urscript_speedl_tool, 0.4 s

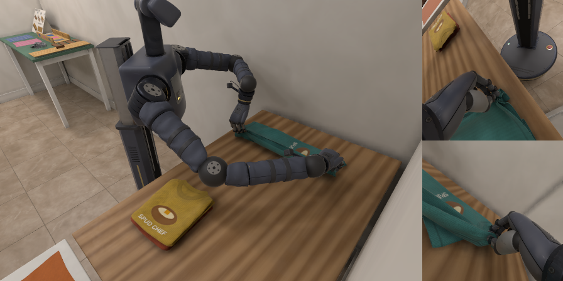R 405 676 724, 30 91 29, 64 -42 65, 0, tips 19 47 121, 22 61 126, 4 56 125, -12 52 122, -28 54 109. L 106 674 1020, 23 94 23, 66 -33 67, 0, tips 14 -53 119, 25 -56 125, 4 -60 126, -13 -53 122, -28 -53 109. Base. Camera 1509, -3 59 81, 100 5 0

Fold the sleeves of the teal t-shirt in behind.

speedl(in_tool([0.000, -0.050, 0.011, -0.05, 0.00, 0.00]), a=5) # right
rq_move(255) # right
set_thumb([0.000, 0.000, 0.000]) # right
set_index([0.001, -0.003, -0.001]) # right
set_middle([0.000, 0.000, 0.000]) # right
set_ring([0.000, 0.000, 0.000]) # right
set_little([0.000, 0.000, 0.000]) # right
speedl(in_tool([0.000, -0.049, 0.018, -0.12, 0.00, 0.00]), a=5) # left
rq_move(255) # left
set_thumb([0.000, 0.000, 0.000]) # left
set_index([0.000, 0.000, 0.000]) # left
set_middle([0.000, 0.000, 0.000]) # left
set_ring([0.000, 0.000, 0.000]) # left
set_little([0.000, 0.000, 0.000]) # left
set_base([0.000, 0.000, 0.000])
